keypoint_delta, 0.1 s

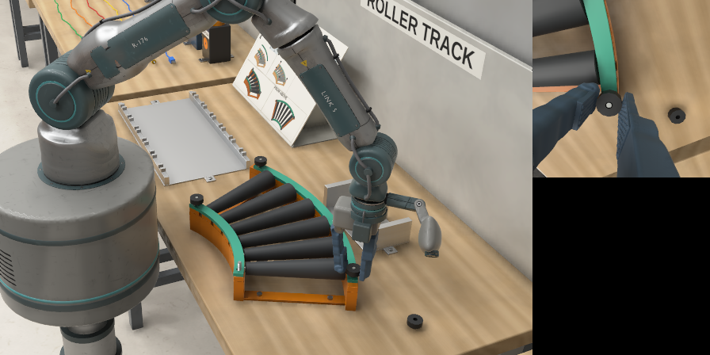R 205 904 1135, 0 100 1, 94 0 -35, 28. Base. Camera 1838, 1 52 85, 100 -3 0

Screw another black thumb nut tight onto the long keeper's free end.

R496499496529501495470501503 B500500500
